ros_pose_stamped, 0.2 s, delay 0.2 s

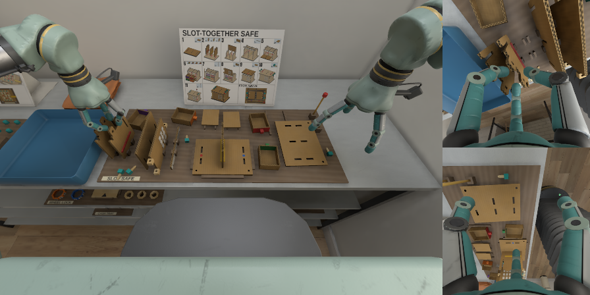R 421 -336 198, 0 0 -100, -86 51 0, 142, tips 0 -82 147, 71 41 147, -71 41 147. L 486 353 151, 0 0 -100, -1 -100 0, 30, tips 0 23 146, 20 -12 146, -20 -12 147. Base. Head 0 54. Camera 98 0 558, 58 0 -82, 0 -100 0
right_pose: {position: {x: 0.4209, y: -0.3356, z: 0.1983}, orientation: {x: -0.494, y: 0.869, z: 0.000, w: 0.002}}
right_gripper: {position: 0.1421}
right_thumb: {thumb_x: 0.0000, thumb_y: -0.0818, thumb_z: 0.1467}
right_index: {index_x: 0.0707, index_y: 0.0408, index_z: 0.1467}
right_middle: {middle_x: -0.0707, middle_y: 0.0408, middle_z: 0.1467}
left_pose: {position: {x: 0.4858, y: 0.3527, z: 0.1513}, orientation: {x: -1.000, y: 0.003, z: -0.001, w: 0.000}}
left_gripper: {position: 0.0299}
left_thumb: {thumb_x: 0.0000, thumb_y: 0.0230, thumb_z: 0.1463}
left_index: {index_x: 0.0197, index_y: -0.0115, index_z: 0.1464}
left_middle: {middle_x: -0.0198, middle_y: -0.0116, middle_z: 0.1466}
base: {forward: 0.0000, left: 0.0000, turn_left: 0.000}
head: {pan: -0.001, tilt: 0.951}

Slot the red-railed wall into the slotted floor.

right_pose: {position: {x: 0.4209, y: -0.3356, z: 0.1982}, orientation: {x: -0.494, y: 0.869, z: 0.000, w: 0.002}}
left_pose: {position: {x: 0.4858, y: 0.3532, z: 0.1175}, orientation: {x: -1.000, y: 0.001, z: -0.002, w: 0.000}}
left_gripper: {position: 0.0186}
left_thumb: {thumb_x: 0.0000, thumb_y: 0.0171, thumb_z: 0.1463}
left_index: {index_x: 0.0145, index_y: -0.0088, index_z: 0.1464}
left_middle: {middle_x: -0.0138, middle_y: -0.0078, middle_z: 0.1467}
base: {forward: 0.0000, left: -0.0001, turn_left: 0.000}
